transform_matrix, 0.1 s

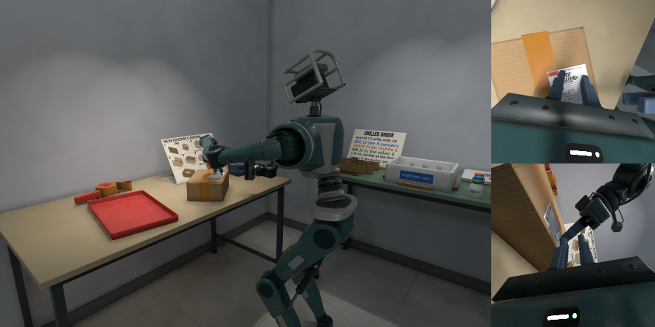R 472 -32 154, 97 23 0, 0 1 100, 20. L 574 -39 124, 2 -50 -87, -100 -4 0, 30. Base. Camera -368 1244 552, 50 -83 -24, -86 -51 0
right matrix: -0.235 -0.003 0.972 0.472 0.972 0.008 0.235 -0.032 -0.008 1.000 0.002 0.154; gripper: 0.020
left matrix: 0.036 -0.999 0.025 0.574 -0.866 -0.043 -0.498 -0.039 0.499 -0.004 -0.867 0.124; gripper: 0.030
base: 0.000 0.000 0.000

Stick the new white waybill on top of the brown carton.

right matrix: -0.432 -0.012 0.902 0.492 0.902 0.001 0.432 -0.085 -0.006 1.000 0.010 0.185; gripper: 0.060
left matrix: 0.035 -0.999 0.023 0.569 -0.866 -0.042 -0.498 -0.031 0.499 -0.002 -0.867 0.118
